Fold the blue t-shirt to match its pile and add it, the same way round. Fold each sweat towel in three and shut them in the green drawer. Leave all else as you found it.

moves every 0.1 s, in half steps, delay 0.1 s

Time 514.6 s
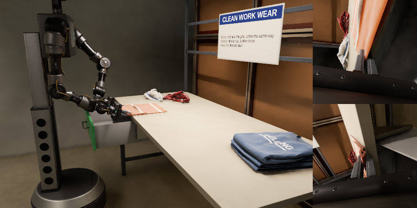C514 R450627682589531535471595489008e341571632 L427627739589531534471595488005e389544761

hold
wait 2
Re515500477
Re528500459
Re534500454
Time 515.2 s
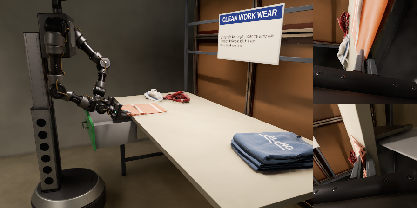C514 R450627682589531534471595489008e342571631 L427627740589531534471595488005e389544761

Re538500458
Re541498461
Re543496464
Re545494470
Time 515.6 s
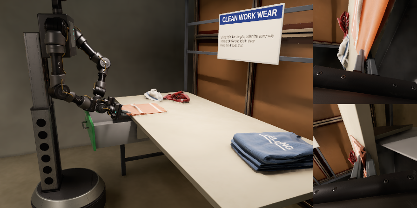C514 R450627682589531535471595489008e350571621 L427627739589531534471595488005e389544761

Re548492473
Re549492478
Re550492479
Re551490484
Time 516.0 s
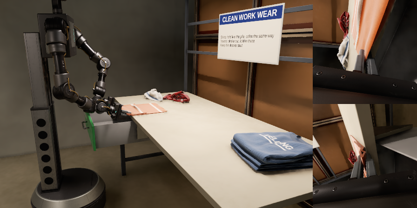C514 R450627682589531534471595489008e360570616 L427627740589531534471595488005e389544761

Re551488489
Re550488492
Re550488495
Re551486499
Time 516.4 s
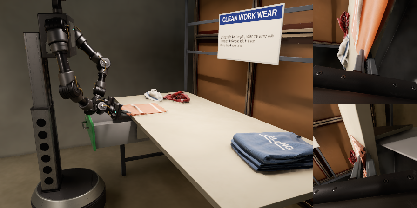C514 R450627682589531535471595489008e370567613 L427627740589531534471595488005e389544761

Re551484502
Re549484506
R501496502500500503500e549484503 L500496500500500503500
R508470504496500508500e553474479 L508470501498506510500
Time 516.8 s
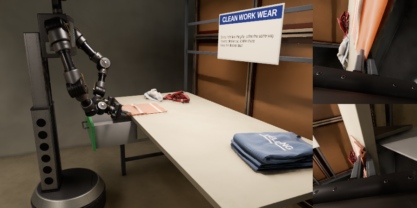C514 R450627682589531535471595489008e381564613 L427627740589531534471595488005e389544761

R515444506493500516500 L518442503496512517500
R521426506493500519500 L522424505495516519500
R519422507493500519500 L519422505495516519500
R512420508494500515500 L514420501496514517500
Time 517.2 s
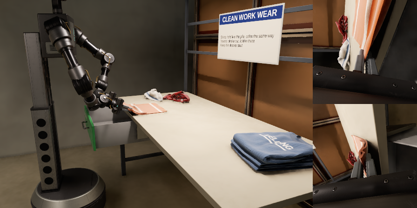C514 R452617683585541533462591485008e391558606 L430617740587541527461591488005e397534771

R505420506495498512500e538466471 L507420499497514513500
R503418503496500511500 L503418500496512511500
R504418502496500511500 L504420502499512511500
R503420503496500511500 L506422501499512511500
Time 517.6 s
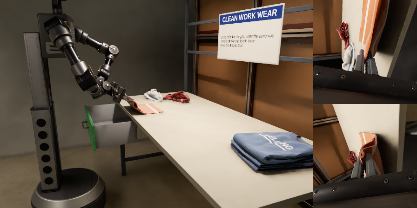C514 R454600684580551531453586482007e399551600 L432600740584551517450586490005e404519784

R503422503496500511500 L503424500497512513500
R498428504496500511500e532474497 L497430500497510513500
R495436504496500511500 L496436501498506510500
R494440505496500511500e534472503 L493440501498504510500
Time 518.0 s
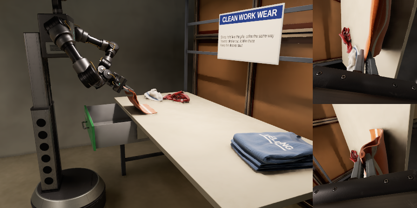C514 R454584684576558530446582479007e405545597 L432584740581558510442581493005e399514801

R493442504496500511500e530472501 L493440501499504511500e405578561
R493440504496500511500e514488501 L493440501499506511500e395592540
R491442502496500511500e499504508 L490442503498506510500e409584516
R480454504495500509500e520486509 L481454505499502508500
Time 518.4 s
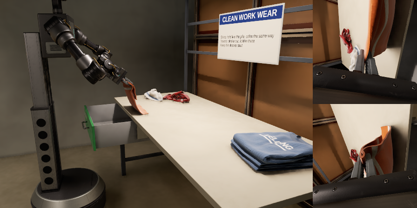C514 R453572685571565528440576477007e410541597 L431572740575565507435576495005e379530813

R468468506496500508500e541462505 L471470506499500508500
R467474504496500508500e542458507 L465476505501500507500
R465484505498500510500 L464486507500500510500
R463512512496500511500 L463512512500498513500
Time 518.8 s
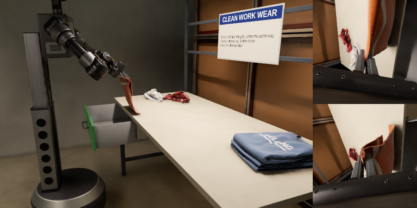C514 R447564686567570526435572474007e416535599 L426564742572569505431572495005e370539814

R463542518493500514500 L462544516500498516500
R464558519494500515500 L466556518498500517500
R467560520496500517500 L467560520498500517500
R472558523493500516500 L472558526498496517500
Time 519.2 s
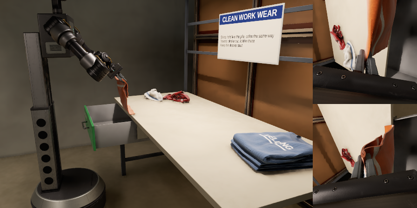C514 R440570689560576523429565472007e415540604 L418570745564576505424564495005e362543815

R477554529493500516500 L474556532498492517500
R480552532494500515500 L477554535498490517500
R478552533494502515500 L475554536497490515500
R478554533494502515500e462538552 L477554535497490515500e443530485
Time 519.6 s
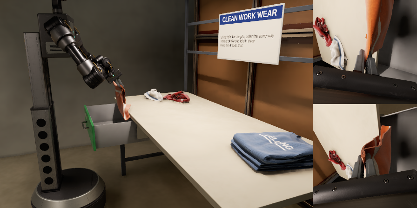C514 R435582695551584520422554469006e405551613 L413582751554584507417555490005e350548815

R480554532493500514500 L480554535498490517500e448532475
R484560534495500512500 L485560536500486516500
R490568535495500512490 L488568536499482514500
R491574533496500514500 L492574538497480513500
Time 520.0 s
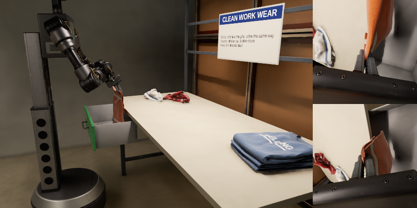C514 R431594702542589516417545467006e395559624 L409594758544590509412545483005e338556809

R490570532496500511500 L490572535497480513500
R493544519497500505500 L491546523499486508500
hold
hold
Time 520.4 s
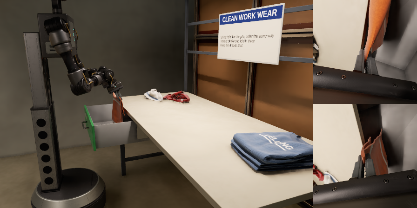C514 R429607708535593513413537466005e379567636 L406606765535593512411537472005e326564795

hold
hold
hold
hold
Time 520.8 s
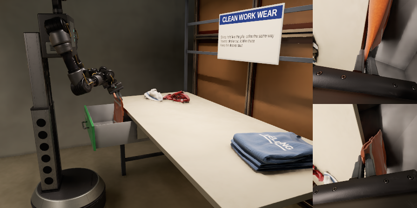C514 R429607708535593513414537466005e379567636 L407607765535593512412537471005e326564795

R500500500
R500500500500500503500
R500500500
L500500500
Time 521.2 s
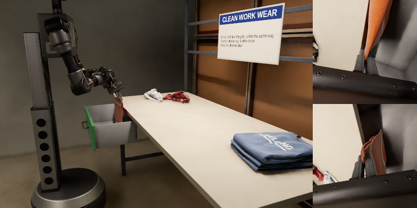C514 R429607708535593513414537466005e378567637 L407607765535593512412537471005e326564795

hold
hold
hold
hold
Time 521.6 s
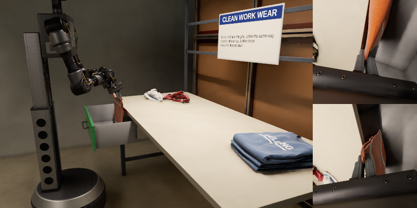C514 R429607708534593513413537466005e378567637 L407607765535593512412537471005e326565795

hold
hold
hold
hold
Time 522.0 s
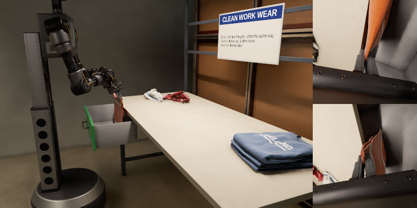C514 R429607708534593513413537466005e378567637 L407607765535593512412537471005e326565795

hold
hold
hold
R492510496500500503500 L493510498497498503500
R485518492498500507500 L485518497497496505500
